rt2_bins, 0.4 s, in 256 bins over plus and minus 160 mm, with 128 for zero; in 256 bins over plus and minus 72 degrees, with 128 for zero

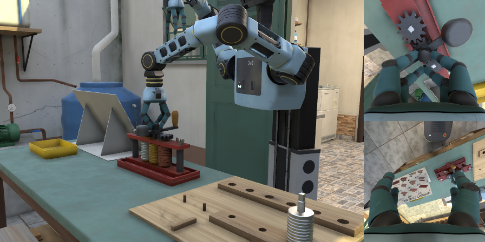R 350 -218 530, 0 0 -100, 0 100 0, 112, tips 19 -66 131, 19 66 131, -19 66 131, -19 -66 131. L 504 34 171, 0 -1 -100, 100 -8 0, 20, tips 18 18 131, 19 -18 131, -19 -5 130, -19 5 130. Base. Camera 781 1183 363, -31 -94 -15, -95 31 0

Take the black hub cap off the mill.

0 127 128 128 128 128 128 0 128 128 128 128 128 128 128 128 128 128 128 128 128 128 131 128 128 128 245 128 127 127 128 131 125 128 130 126 128 125 126 128 128 128
